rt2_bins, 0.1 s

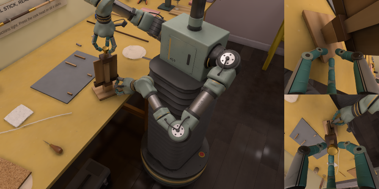R 370 -237 326, -3 -15 -99, 79 60 -11, 35, tips 0 -23 147, 24 14 147, -23 11 147. L 319 -239 39, 8 -82 -57, 5 -57 82, 24, tips 0 20 147, 18 -10 147, -17 -10 147. Base. Camera 862 524 921, -48 -51 -71, -72 69 0

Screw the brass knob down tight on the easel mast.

0 128 128 128 130 134 170 188 128 128 128 128 128 128 129 128 128 128 128 128 128 128 128 205 128 128 128 128 128 128 128 128 128 128 128 128
